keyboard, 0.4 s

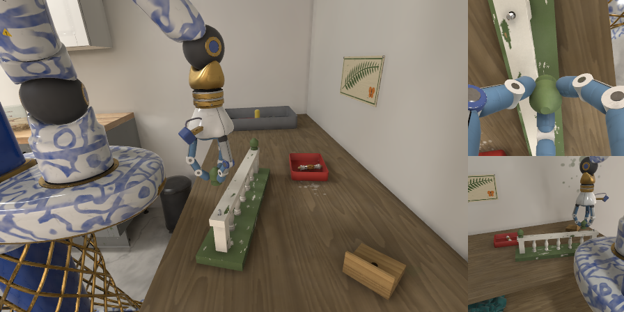R -54 228 462, -1 100 1, -63 -1 78, 24, tips 0 -19 146, 16 10 146, -18 10 146. Base. Camera 391, -2 38 93, 100 6 0

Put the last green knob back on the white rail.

> d7 f9 s51 q11 x15
